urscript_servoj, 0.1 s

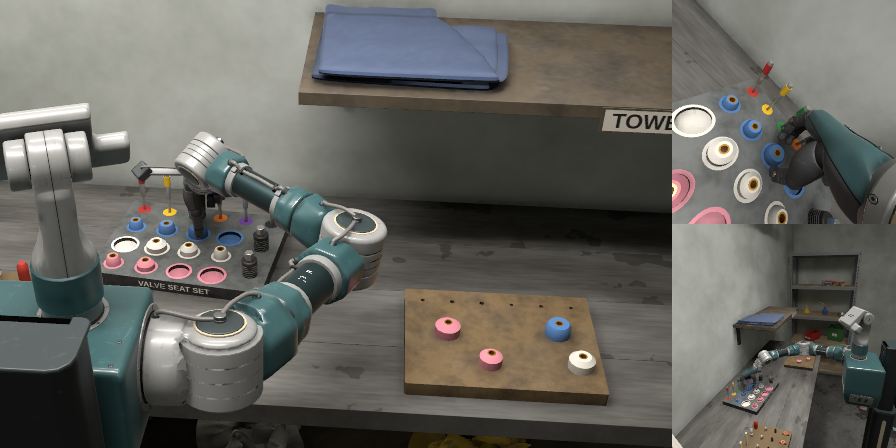R joints 81 28 -80 84 54 -67 48, 674 -21 56, 3 1 -100, 98 21 3, 43, tips 15 18 124, 24 76 126, 6 75 125, -10 42 64, -22 40 58. Torso joints 594. Base. Camera -797 -336 1058, 83 3 -56, 5 -100 2
servoj([1.4116, 0.4865, -1.4030, 1.4622, 0.9363, -1.1616, 0.8320])
rq_move(142)
set_thumb([0.015, 0.018, 0.124])
set_index([0.024, 0.076, 0.126])
set_middle([0.006, 0.075, 0.125])
set_ring([-0.010, 0.042, 0.064])
set_little([-0.022, 0.040, 0.058])
set_torso([0.594])
set_base([0.000, 0.000, 0.0000])

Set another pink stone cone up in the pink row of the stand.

servoj([1.4538, 0.5362, -1.3778, 1.5236, 0.9763, -1.2205, 0.8351])
rq_move(141)
set_ring([-0.010, 0.041, 0.065])
set_little([-0.021, 0.039, 0.059])
set_torso([0.596])
